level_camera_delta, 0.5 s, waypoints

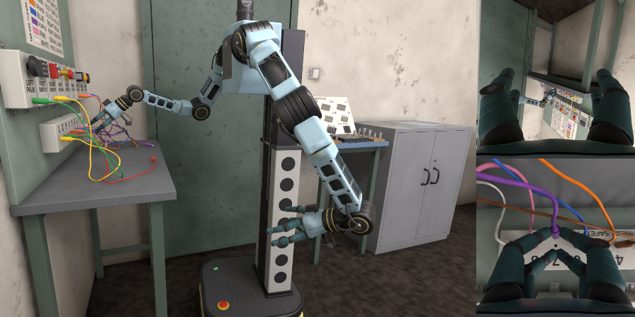R -607 156 1156, -72 64 -26, 34 0 -94, 8, tips 19 -12 131, 19 12 130, -19 7 129, -19 -4 128. L 140 378 732, -76 39 52, -52 12 -85, 112, tips 19 66 131, 19 -66 131, -19 -66 131, -19 66 131. Base. Camera 1101, 1 24 97, 100 -2 0

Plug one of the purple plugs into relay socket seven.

R489496496499501500492t500517492i502474485m500481489r500518489 L500500500500500500500t500500500r500500500 B500500500
